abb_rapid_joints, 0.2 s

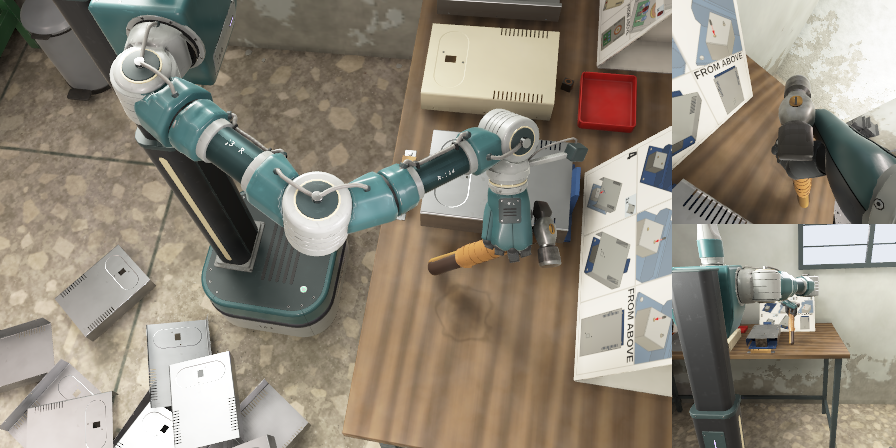R joints 83 32 -92 72 53 -100 125, 658 -235 144, 8 1 -100, 12 -99 0, 0, tips 17 48 121, 25 50 125, 5 39 119, -10 44 55, -22 42 51. Torso joints 772. Base. Camera 580 -734 1244, -19 41 -89, 97 20 -12
MoveAbsJ [82.7,31.7,-92.1,72.5,52.7,-99.9,125.1], vmax, fine, tool0;
g_MoveTo 0.0;
Set_thumb [16.9,48.1,120.6];
Set_index [24.9,50.3,125.3];
Set_middle [5.2,39.5,119.4];
Set_ring [-10.3,44.0,55.4];
Set_little [-22.0,42.2,51.0];
Set_torso [771.6];
Set_base [0.0,0.0,0.0];

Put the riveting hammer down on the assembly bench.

MoveAbsJ [80.2,31.1,-93.0,71.4,51.4,-97.3,126.7], vmax, fine, tool0;
Set_thumb [19.4,72.4,107.3];
Set_index [17.5,30.7,114.9];
Set_middle [4.5,34.7,116.6];
Set_ring [-10.1,43.4,55.7];
Set_little [-21.3,41.5,51.8];
Set_base [-0.1,0.1,0.0];
